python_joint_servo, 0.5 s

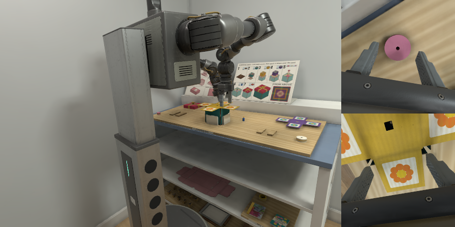R joints 97 4 -115 98 -65 3 86, 482 -50 146, 0 0 -100, 99 12 0, 91. L joints 86 5 -129 49 -42 17 -69, 700 140 71, 20 -14 -97, -57 -82 0, 64. Torso joints 812. Base. Camera -465 -725 416, 59 76 -27, 78 -62 -8
right.servo_j([1.691, 0.077, -2.010, 1.704, -1.129, 0.061, 1.494])
right.gripper.move(0.091)
left.servo_j([1.504, 0.092, -2.249, 0.854, -0.737, 0.293, -1.202])
left.gripper.move(0.064)
torso.move(0.812)
base.move(0.000, 0.000, 0.000)

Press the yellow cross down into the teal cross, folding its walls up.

right.servo_j([1.691, 0.038, -1.996, 1.679, -1.141, 0.074, 1.511])
left.servo_j([1.506, 0.094, -2.247, 0.860, -0.738, 0.291, -1.201])
